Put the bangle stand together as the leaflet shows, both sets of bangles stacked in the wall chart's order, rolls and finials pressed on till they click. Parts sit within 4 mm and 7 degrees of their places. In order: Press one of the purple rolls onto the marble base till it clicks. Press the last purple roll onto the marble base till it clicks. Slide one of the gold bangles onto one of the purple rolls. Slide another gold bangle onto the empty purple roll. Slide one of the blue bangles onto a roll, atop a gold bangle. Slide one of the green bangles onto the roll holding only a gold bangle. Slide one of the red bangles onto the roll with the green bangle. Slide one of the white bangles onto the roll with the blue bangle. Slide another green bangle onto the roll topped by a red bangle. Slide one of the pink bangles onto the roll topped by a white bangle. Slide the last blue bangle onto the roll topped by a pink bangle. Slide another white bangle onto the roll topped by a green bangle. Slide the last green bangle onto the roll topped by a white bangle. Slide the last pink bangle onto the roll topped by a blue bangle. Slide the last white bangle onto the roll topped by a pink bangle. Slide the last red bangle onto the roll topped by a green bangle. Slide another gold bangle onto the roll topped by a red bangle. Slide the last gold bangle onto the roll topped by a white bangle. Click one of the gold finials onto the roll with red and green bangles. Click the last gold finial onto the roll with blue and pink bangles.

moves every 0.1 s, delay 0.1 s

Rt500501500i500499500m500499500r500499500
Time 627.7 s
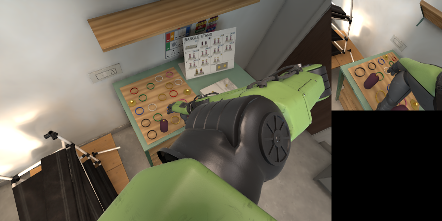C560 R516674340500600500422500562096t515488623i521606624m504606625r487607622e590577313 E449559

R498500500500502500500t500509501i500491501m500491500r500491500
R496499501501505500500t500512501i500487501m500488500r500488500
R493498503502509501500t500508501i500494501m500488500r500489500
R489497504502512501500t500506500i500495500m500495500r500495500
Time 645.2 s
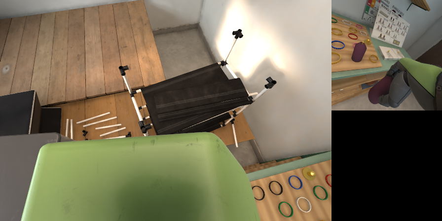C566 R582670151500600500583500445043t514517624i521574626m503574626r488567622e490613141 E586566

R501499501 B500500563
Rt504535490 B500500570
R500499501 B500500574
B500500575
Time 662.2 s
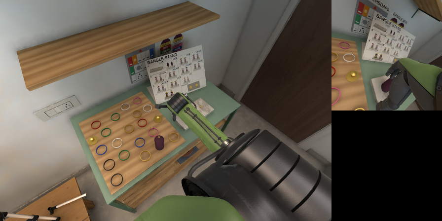C553 R512661364501600498513501599074t515502624i521592626m504591625r487592621e560626289 E463553

R472503467500481501500
R473504466500481501500
R473505465500481501500
R474508467500482501500
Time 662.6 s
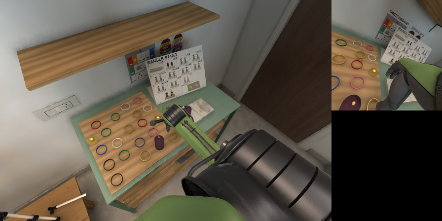C553 R500662350500600499484501599074t515502624i521592626m504591625r487592621e557631278 E463553

R476513469500483500500
R482517477501486500500
R490519487501492501500
R496515495500497501500
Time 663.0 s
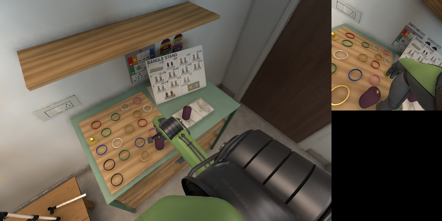C553 R492668339500600500462500593074t515502624i521592626m504591625r487592621e552634265 E463553

R498507498
hold
hold
R500500500
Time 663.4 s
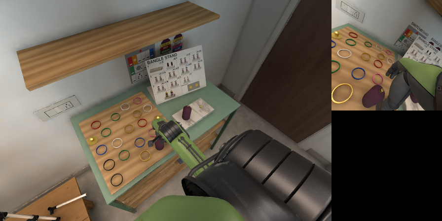C553 R491671338500600500461500592074t515502624i521592626m504591625r487592621e551634262 E463553

R500505500500499500500
R500515500
R499525499500498500500
R499531499500497500500
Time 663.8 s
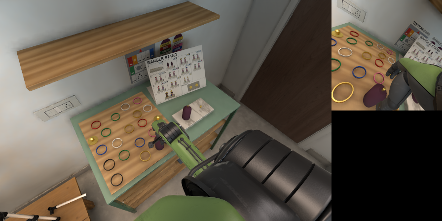C553 R491675338500600500460500592074t515502624i521592626m504591625r487592621e551634262 E463553

R500530499t500510500i500493499m500491500r500491500
R501524500500499500500t500514500i500490499m500488500r500488500
R501515500t500513500i500489500m500488500r500488500
Rt500511500i500487500m500488500r500488500
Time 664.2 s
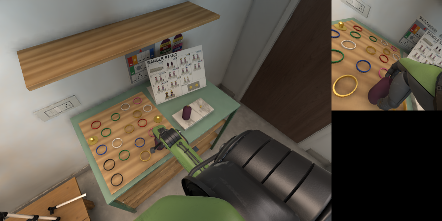C553 R491687338500600500457500591054t515513624i521583625m504582625r487582621e550635260 E463553

Rt500497500i500488500m500489500r500489500
Rt501505500i500499500m501500500r500497500
Rt502523496i500495499m500500499
R500497500t503539490i499489498m500497498r500503500
